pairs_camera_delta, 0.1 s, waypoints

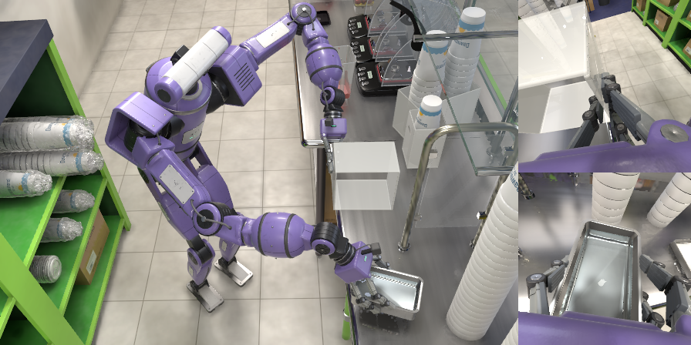R 356 326 1365, 73 62 29, -33 69 -64, 108. L 257 -19 1695, -1 99 -12, -100 1 9, 5. Camera 1318, -7 -69 -72

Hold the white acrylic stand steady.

R: position x=-25 y=-127 z=+22 rotation rx=-0.5 ry=-4.4 rz=-5.0 grip=-31 | L: position x=+0 y=+0 z=+0 rotation rx=+0.0 ry=+0.0 rz=+0.0 grip=-5
